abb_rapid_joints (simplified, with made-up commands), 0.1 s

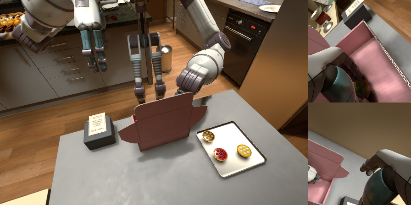R joints 82 43 -43 121 49 -105 53, 674 -165 389, 0 0 -100, 100 0 0, 119, tips 21 -14 152, 30 130 154, 6 130 155. L joints 63 26 -48 87 56 -69 -38, 762 47 34, 14 16 -98, -27 96 11, 57, tips 21 -19 153, 30 -96 154, 6 -97 155. Torso joints 498. Base. Camera 1130 -43 610, -69 5 -72, 13 99 -6
T_ROB_R: MoveAbsJ [82.1,42.6,-42.6,121.4,49.4,-104.9,53.4], v10, fine, tool0;
T_ROB_R: g_MoveTo 119.0;
T_ROB_R: Set_thumb [21.3,-13.6,151.9];
T_ROB_R: Set_index [29.9,129.6,153.6];
T_ROB_R: Set_middle [5.7,130.3,154.5];
T_ROB_L: MoveAbsJ [63.3,25.9,-48.3,86.7,56.5,-69.4,-38.0], v10, fine, tool0;
T_ROB_L: g_MoveTo 56.7;
T_ROB_L: Set_thumb [21.4,-19.4,153.2];
T_ROB_L: Set_index [29.7,-96.2,154.5];
T_ROB_L: Set_middle [5.9,-96.8,154.5];
Set_torso [497.7];
Set_base [0.0,0.0,0.0];

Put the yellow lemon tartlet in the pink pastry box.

T_ROB_L: MoveAbsJ [63.5,26.0,-48.2,87.3,56.5,-69.9,-37.6], v30, fine, tool0;
T_ROB_L: g_MoveTo 56.8;
T_ROB_L: Set_thumb [21.5,-19.1,153.2];
T_ROB_L: Set_index [29.6,-96.2,154.5];
T_ROB_L: Set_middle [6.0,-96.9,154.5];
